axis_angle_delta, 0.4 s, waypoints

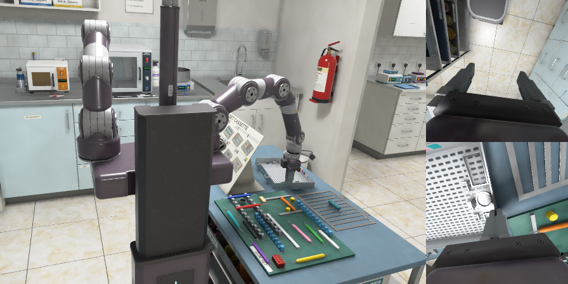R 154 -638 39, -1 -1 -100, -98 19 0, 3. L 387 148 199, 0 0 -100, 0 100 0, 94. Base. Camera -1051 273 776, 86 -37 -36, -37 -93 7

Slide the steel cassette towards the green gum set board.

right position: -0.2 0.2 0.1; rotation: 0.83 0.55 -0.05 0.6; gripper: 1.8
left position: 0.0 0.0 0.0
base: 0.0 0.0 0.0
